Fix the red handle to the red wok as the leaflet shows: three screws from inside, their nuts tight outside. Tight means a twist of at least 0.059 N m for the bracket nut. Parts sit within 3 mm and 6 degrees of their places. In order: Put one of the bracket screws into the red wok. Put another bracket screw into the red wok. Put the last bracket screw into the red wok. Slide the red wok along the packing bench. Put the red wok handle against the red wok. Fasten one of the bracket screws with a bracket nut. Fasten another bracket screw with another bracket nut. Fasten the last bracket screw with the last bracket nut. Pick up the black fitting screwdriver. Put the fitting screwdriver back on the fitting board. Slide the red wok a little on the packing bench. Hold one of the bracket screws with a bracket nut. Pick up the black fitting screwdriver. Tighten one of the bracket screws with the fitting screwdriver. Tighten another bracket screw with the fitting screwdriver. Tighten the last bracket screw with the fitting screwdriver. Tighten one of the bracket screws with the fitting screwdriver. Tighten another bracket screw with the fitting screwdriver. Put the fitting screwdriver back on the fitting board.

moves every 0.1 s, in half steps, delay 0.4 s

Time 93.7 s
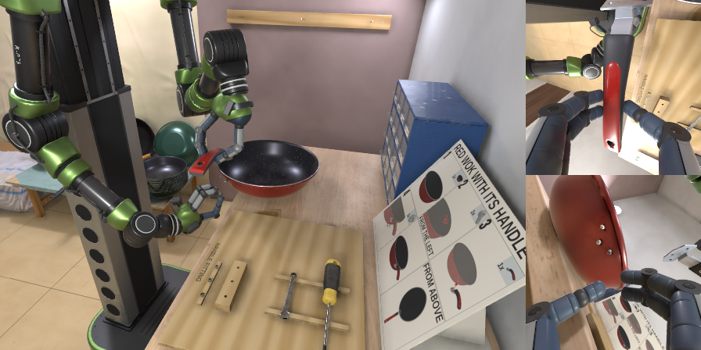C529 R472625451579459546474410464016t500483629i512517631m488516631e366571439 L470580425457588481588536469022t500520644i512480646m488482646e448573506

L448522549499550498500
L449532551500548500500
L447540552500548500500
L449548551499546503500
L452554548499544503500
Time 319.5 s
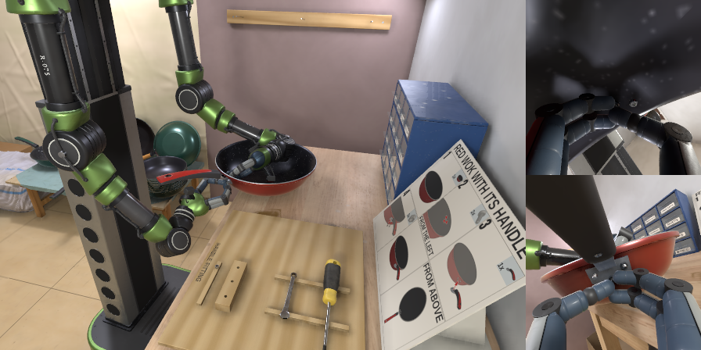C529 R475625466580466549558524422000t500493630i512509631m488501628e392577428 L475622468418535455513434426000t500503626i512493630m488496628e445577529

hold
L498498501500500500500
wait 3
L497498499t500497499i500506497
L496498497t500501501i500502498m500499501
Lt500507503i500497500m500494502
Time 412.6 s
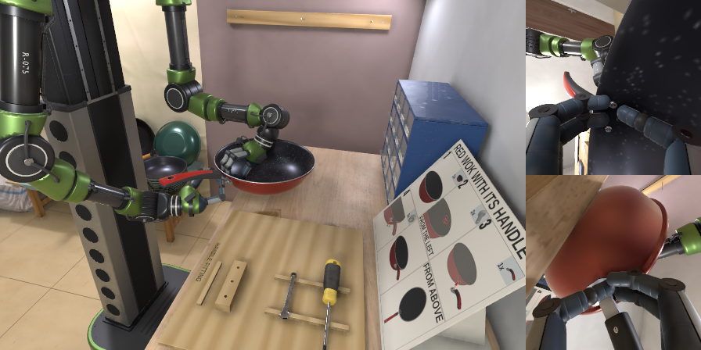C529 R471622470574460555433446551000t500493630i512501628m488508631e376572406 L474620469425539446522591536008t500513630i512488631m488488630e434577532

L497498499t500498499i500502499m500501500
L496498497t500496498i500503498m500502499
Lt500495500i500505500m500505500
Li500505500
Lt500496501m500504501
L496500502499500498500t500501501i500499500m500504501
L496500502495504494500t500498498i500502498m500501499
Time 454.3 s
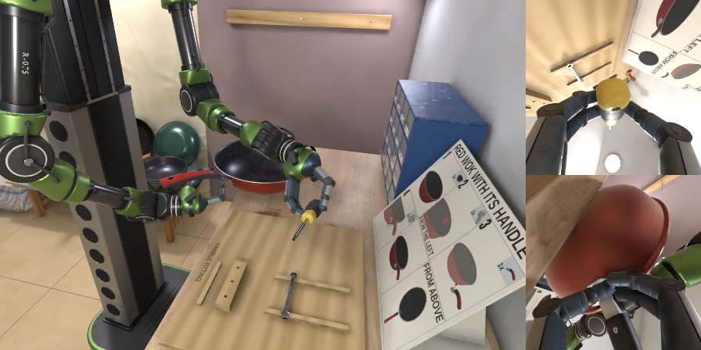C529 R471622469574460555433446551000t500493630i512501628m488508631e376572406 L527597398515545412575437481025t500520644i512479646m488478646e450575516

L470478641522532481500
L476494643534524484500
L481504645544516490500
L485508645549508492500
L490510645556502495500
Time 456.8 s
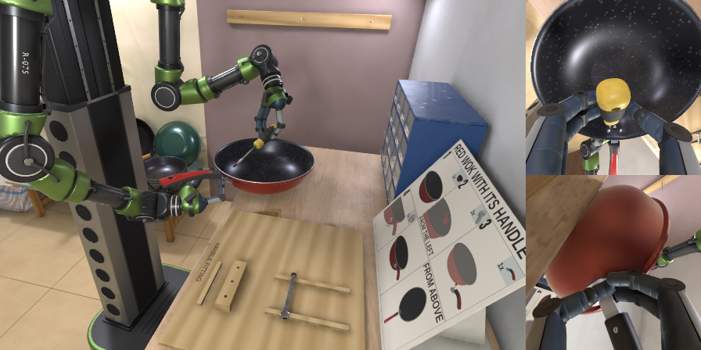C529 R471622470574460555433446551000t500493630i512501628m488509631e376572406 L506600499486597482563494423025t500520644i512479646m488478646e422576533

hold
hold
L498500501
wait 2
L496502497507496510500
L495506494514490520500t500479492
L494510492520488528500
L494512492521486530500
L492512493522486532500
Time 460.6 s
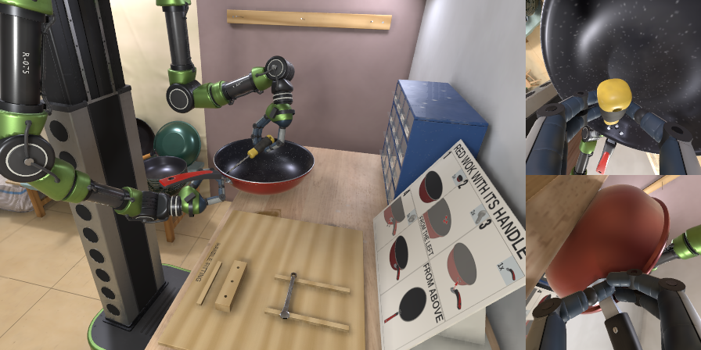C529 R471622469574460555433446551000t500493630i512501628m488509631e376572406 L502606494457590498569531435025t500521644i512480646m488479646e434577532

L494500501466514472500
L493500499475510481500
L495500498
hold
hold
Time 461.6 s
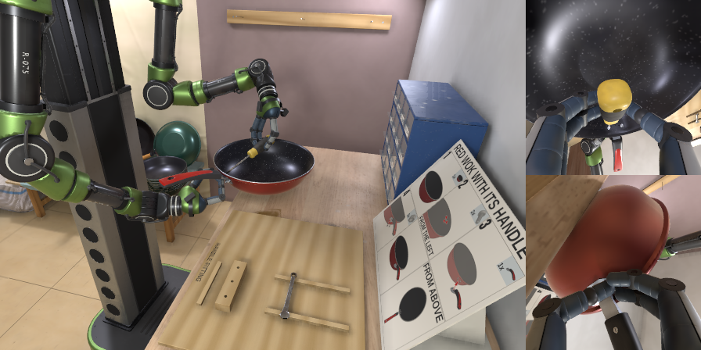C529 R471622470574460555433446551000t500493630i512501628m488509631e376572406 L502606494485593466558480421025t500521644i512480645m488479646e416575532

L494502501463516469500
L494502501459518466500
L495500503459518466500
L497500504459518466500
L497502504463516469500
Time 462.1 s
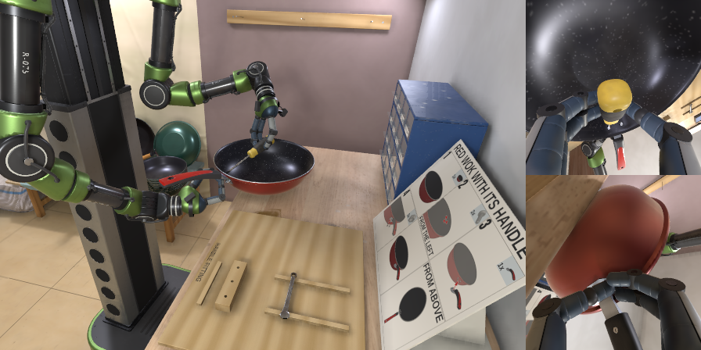C529 R471622470574460555433446551000t500493630i512501628m488509631e376572406 L502606495491590457551467421025t500521644i512480645m488479646e412574531

L499502503466514472500
L499500503476510483500
L498500501487506491500
hold
hold
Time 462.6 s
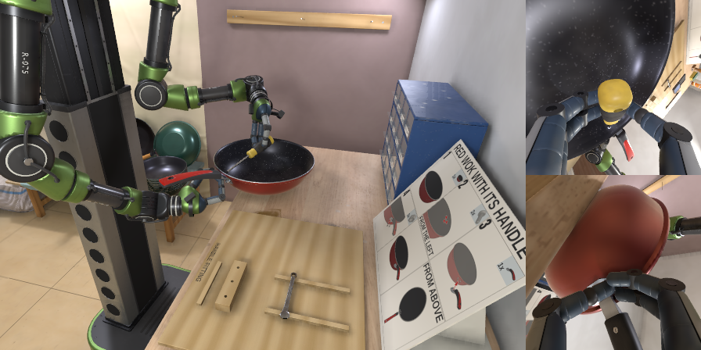C529 R471622470574460555433446551000t500493630i512501628m488509631e376572406 L501606494504575434531437429025t500521644i512480645m488479646e410573525

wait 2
Li500520493m500522491
L498500501496502497500
L498500501489504492500
L499500503481508485500
L499502503472512478500
L499502503466514472500
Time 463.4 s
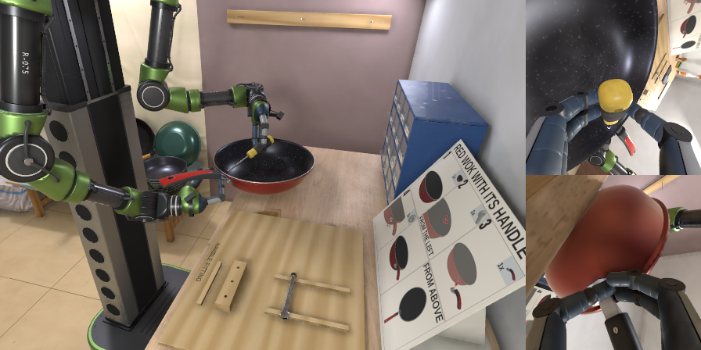C529 R471622470574460555433446551000t500493630i512501628m488509631e376572406 L501606494506568427522428435025t500521644i512480645m488479646e411573524

L499502503463516469500
L499502503463516469500
L499502503466516472500
L499500503473512477500
L498500501483508488500
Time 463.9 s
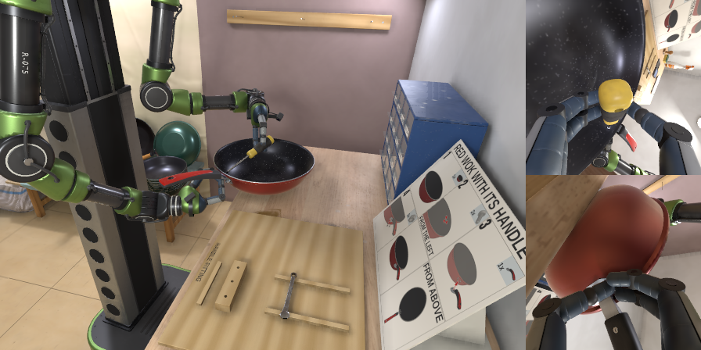C529 R471622470574460555433446551000t500493630i512501628m488509631e376572406 L501606494509557418510418444025t500521644i512480645m488479646e414574524

hold
hold
hold
hold
L498498501504500503500
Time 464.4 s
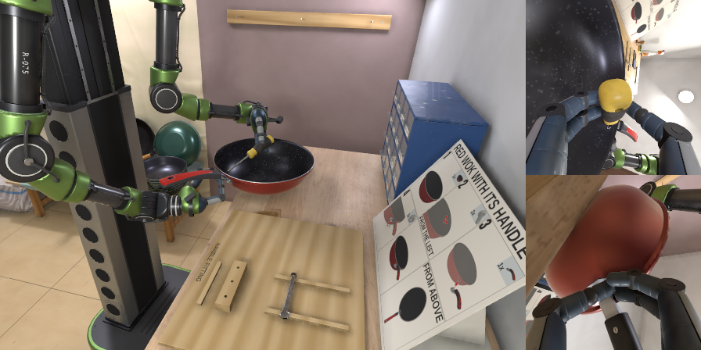C529 R471622470574460555433446551000t500493630i512501628m488509631e376572406 L501606494509537407490408462025t500522644i512480645m488479646e420576526

L498498501508498507500
L498498501511496510500
L498498501511494510500
L501498502
L504496503504498505500
L505496506504498505500
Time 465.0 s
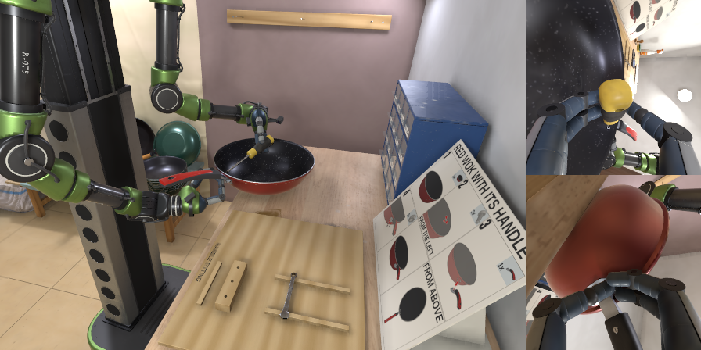C529 R471622470574460555433446551000t500493630i512501628m488509631e376572406 L501606494509538408490408462025t500522644i512480645m488479646e421576526

L508494507505496506500
L508494507511494508500
L507494505514494511500
L504496505519490517500
L501496502527488523500
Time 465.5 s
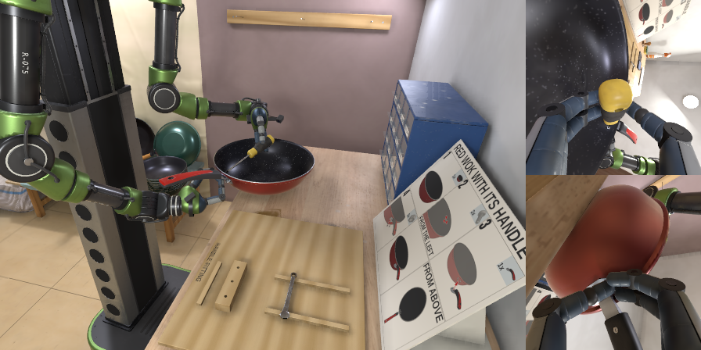C529 R471622470574460555433446551000t500493630i512501628m488509631e376572406 L502606495509543410496410456025t500521644i512480645m488479646e419575525

L499496498534484530500
L501496497542480535500
L501496497548478539500
L501498497551476542500
L501496497552476544500
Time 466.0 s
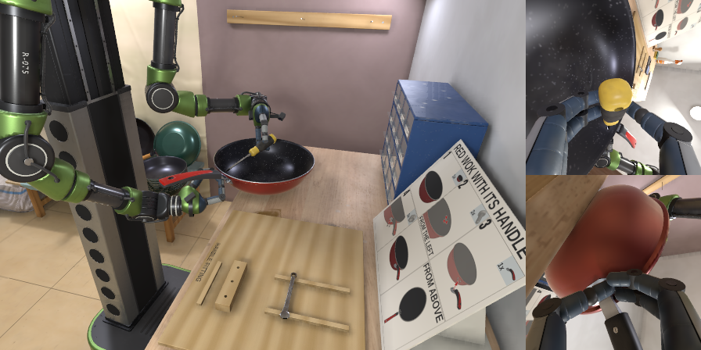C529 R471622470574460555433446551000t500493630i512501628m488509631e376572406 L503605496509552415505414448025t500521644i512480646m488479646e417575524

L504496498552476544500
L504496498552476544500
L504498498552476544500
L504498498554474543500
L504498498554474543500
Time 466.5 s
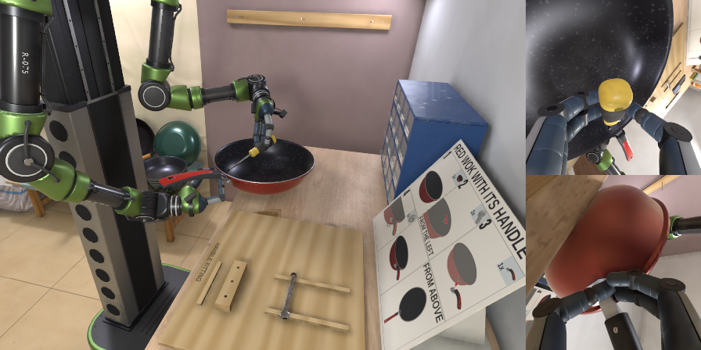C529 R471622470574460555433446551000t500493630i512501628m488508631e376572406 L503606495502577436533439428025t500522644i512480646m488479646e412574527

L504498498554474543500
L504498498552476544500
L502500499549476541500
L502498499544478536500
L500498500537482531500
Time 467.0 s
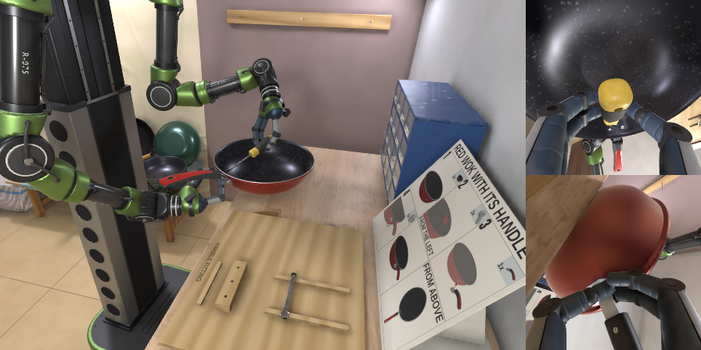C529 R471622470574460555433446551000t500493630i512501628m488508631e376572406 L503606496480594471560488421025t500522644i512480646m488479646e420576533

L500498500530486525500
L500498500521492516500
L500498500511496508500
hold
hold
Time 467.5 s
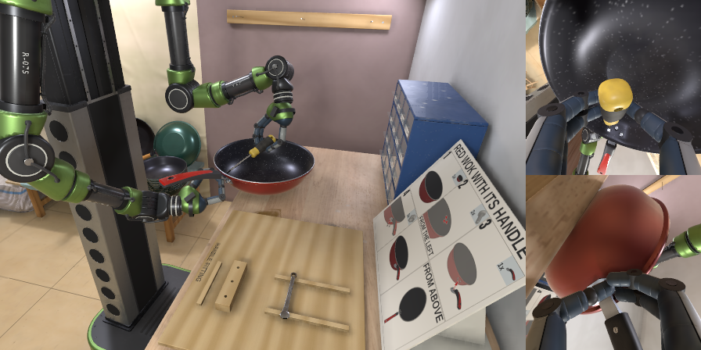C529 R471622470574460555433446551000t500493630i512501628m488509631e376572406 L503606496457590497569531434025t500522644i512480646m488479646e436577531

hold
L497500499502498504500
L496502497503498505500
L496502495503498505500
L494502496
L494500496
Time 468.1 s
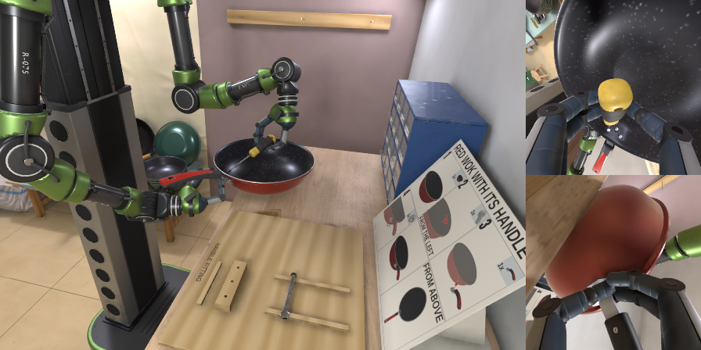C529 R471622470574460555433446551000t500493630i512501628m488509631e376572406 L503606496451587503569541440025t500522644i512480646m488479646e441577530

L494500496
L494500496
hold
L495500498
hold
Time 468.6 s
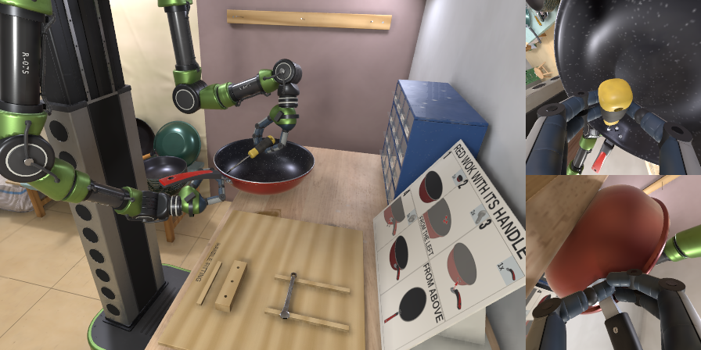C529 R471622470574460555433446551000t500493630i512501628m488509631e376572406 L503607495448585504568544442025t500522644i512480646m488479646e442577530

L496500500
hold
hold
hold
hold
L497500499
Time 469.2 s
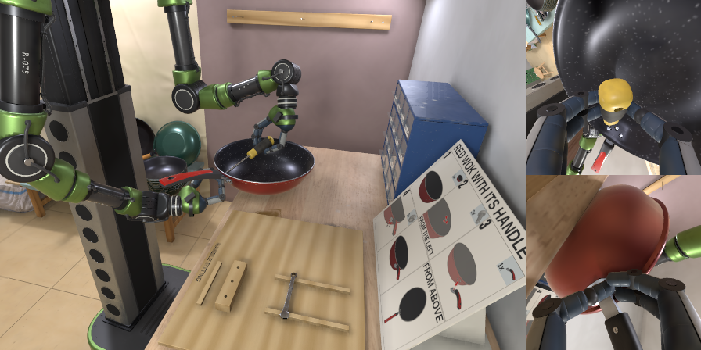C529 R471622470574460555433446551000t500493630i512501628m488509631e376572406 L502607495448585504568544442025t500522644i512480646m488479646e441577530

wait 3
L496498500494502496500
L496498502486504489500
L495498503475508481500
L495498503467512474500
L495498503463516469500
L495498503459516466500
L495498503459516466500
L495498503459516466500
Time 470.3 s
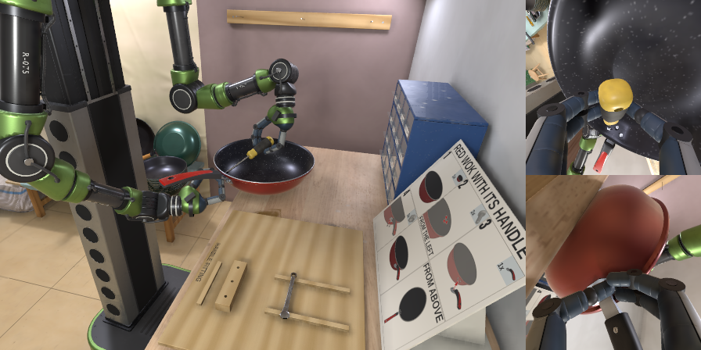C529 R471622470574460555433446551000t500493630i512501628m488509631e376572406 L502607494452588500569537438025t500522644i512480646m488479646e438577531

L495498504462514467500
L497498504466512472500
L496500502477508480500
L498500501
hold
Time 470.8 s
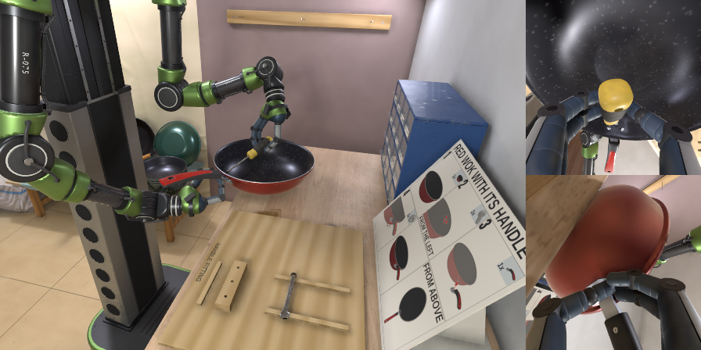C529 R471622470574460555433446551000t500493630i512501628m488508631e376572406 L502607494470594482566507425025t500522644i512480646m488479645e424576533

hold
hold
hold
hold
L498500501493504495500
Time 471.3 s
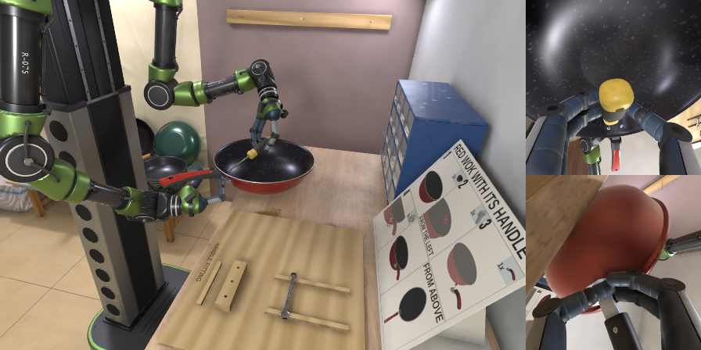C529 R471622470574460555433446551000t500493630i512501628m488508631e376572406 L502607494482593467560484422025t500522645i512480646m488480645e416575533

L496500502486506489500
L495500504474510479500
L495500504467512474500
L495500504460516468500
L497500504459516466500
L497500504458516465500
L497500504459516466500
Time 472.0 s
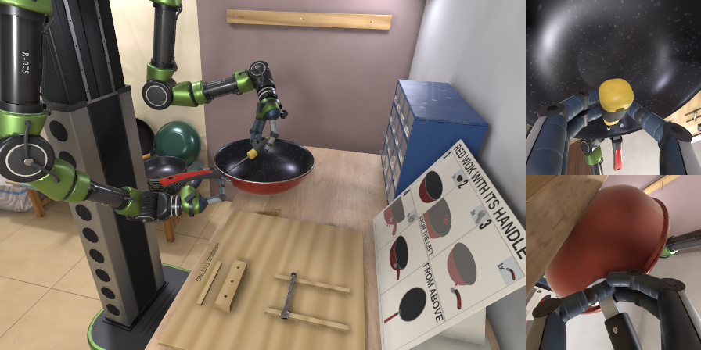C529 R471622470574460555433446551000t500493630i512501628m488509631e376572406 L502607494485592463558478421025t500522645i512480646m488480645e414575532

L497502504460516468500
L497502504466514472500
L498500501475510481500
L498500501
hold
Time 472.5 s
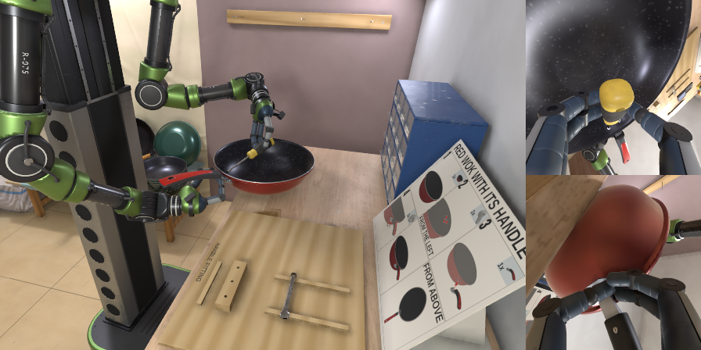C529 R471622470574460555433446551000t500493630i512501628m488508631e376572406 L502607495500579439539444427025t500522645i512481645m488480645e410573526

hold
hold
L498500501493502495500t500476490i500518493
L498500501486506489500
L496502502477510480500
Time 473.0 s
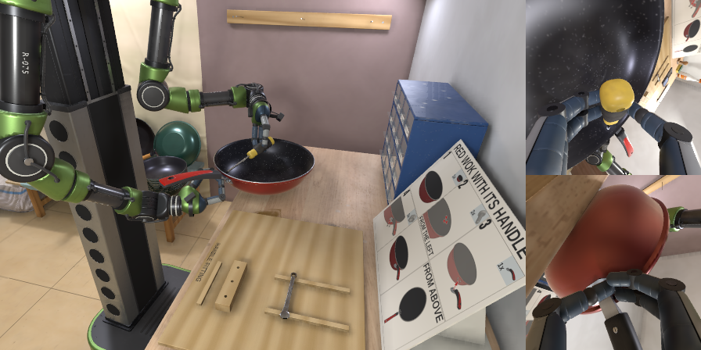C529 R471622470574460555433446551000t500493630i512501628m488508631e376572406 L502607495505568427527429435025t500522645i512481645m488480645e411573524

L497502504470514475500
L497502504463516469500
L499502503460516468500
L498502501463514469500
L498502501467512474500
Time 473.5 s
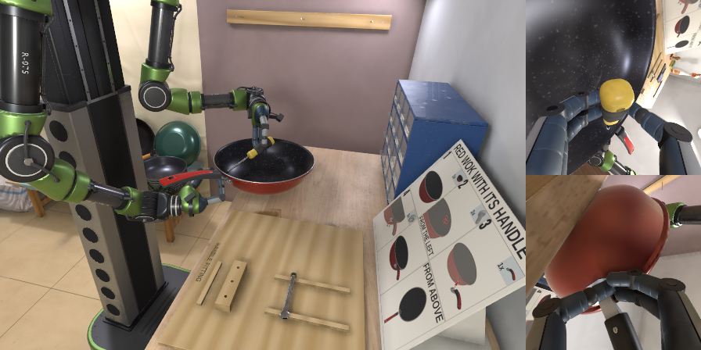C529 R471622470574460555433446551000t500493630i512501628m488508631e376572406 L502607495507562422519422440025t500522645i512481645m488480645e412574524

L498500501478510482500
L498500501
hold
hold
hold
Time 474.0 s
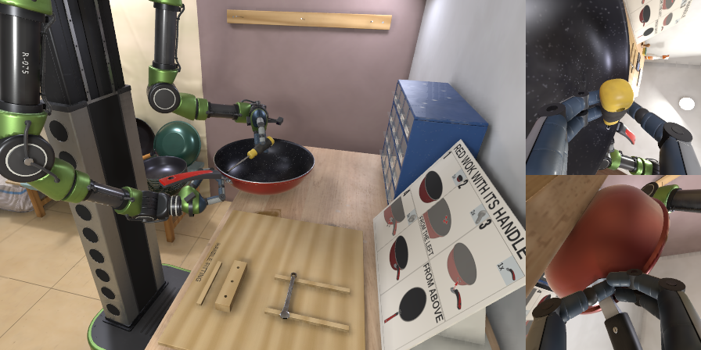C529 R471622470574460555433446551000t500493630i512501628m488508631e376572406 L502607495510539409497408460025t500522645i512481645m488480645e419575525

L498500501504498503500
L498498501508496507500
L497498499511494510500
L498496501512494512500
L501498502509496509500
L502496504505498506500
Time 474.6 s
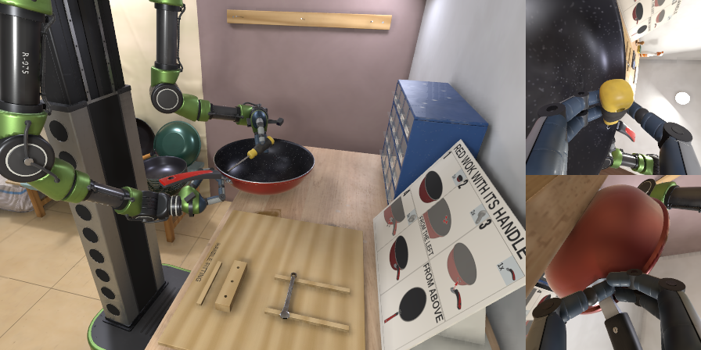C529 R471622470574460555433446551000t500493630i512501628m488509631e376572406 L502607495509537407494407463025t500522645i512481645m488480645e421576526

L505496506504498505500
L508496507504498505500
L508496507508496507500
L507494505512494512500
L504494505519492517500
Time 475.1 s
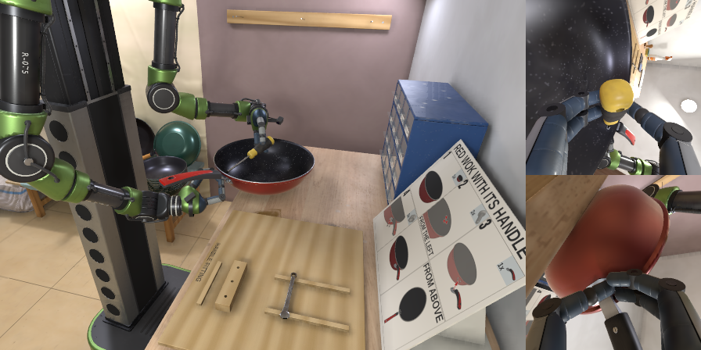C529 R471622470574460555433446551000t500493630i512501628m488508631e376572406 L502607495509544411501410456025t500522645i512481645m488480645e418575525

L503496501527490523500
L502496499536486529500
L501496497543482535500
L501496497549480541500
L499496498551478542500
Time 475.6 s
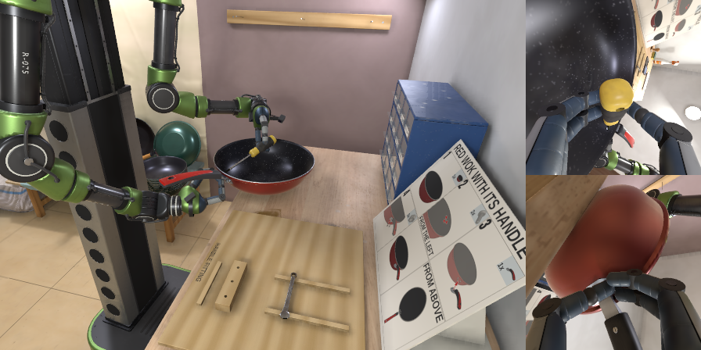C529 R471622470574460555433446551000t500493630i512501628m488508631e376572406 L503606496509549413507413451025t500522645i512481645m488480645e418575524

L502496499552478544500
L502496499552476544500
L504496498552476544500
L504496498554476543500
L504498498554476543500
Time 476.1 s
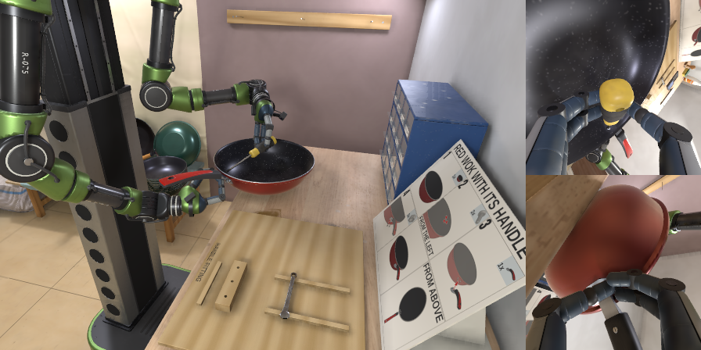C529 R471622470574460555433446551000t500493630i512501628m488508631e376572406 L503607496501575434534438430025t500522645i512481645m488480645e413574526

L504498498554478543500
L504498498552478544500
L501498497552478544500
L501498497549478541500
L501498497547480537500
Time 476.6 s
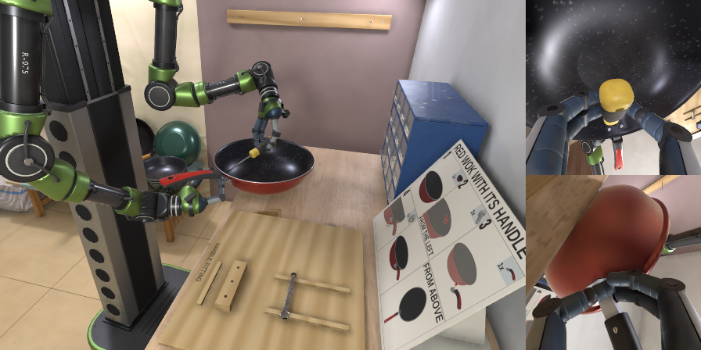C529 R471622470574460555433446551000t500493630i512501628m488508631e376572406 L503607496485591462557476421025t500522645i512481645m488480645e418575532

L502498499540482532500
L500498500532486525500
L500498500519492515500
hold
hold
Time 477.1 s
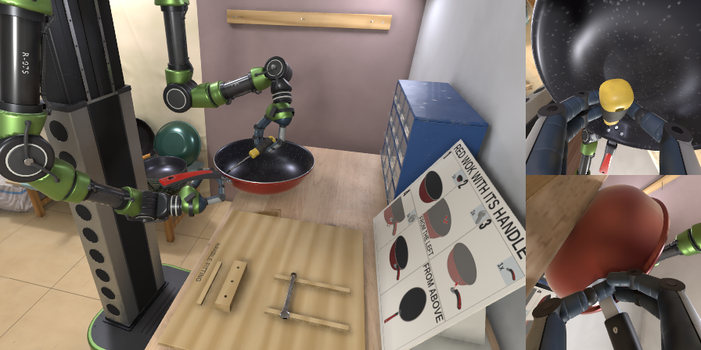C529 R471622470574460555433446551000t500493630i512501628m488508631e376572406 L503607496458591494569527432025t500522645i512481645m488480645e435577532

L499498503501500502500
hold
hold
hold
L496498497500498500500
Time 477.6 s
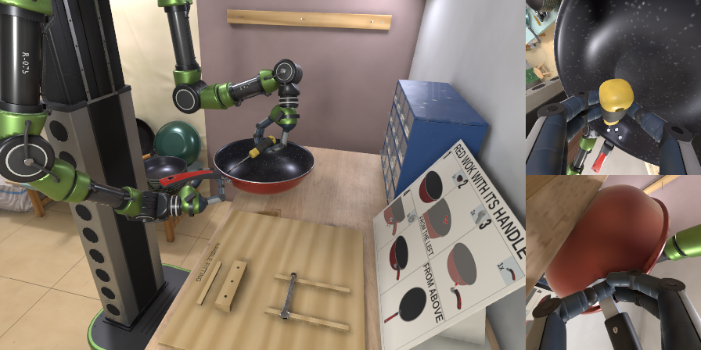C529 R471622470574460555433446551000t500493630i512501628m488508631e376572406 L503607496448585504568544442025t500522645i512481645m488480645e442577530

L496496495499498498500
L493496495
L493498495
L494500496
L494500496
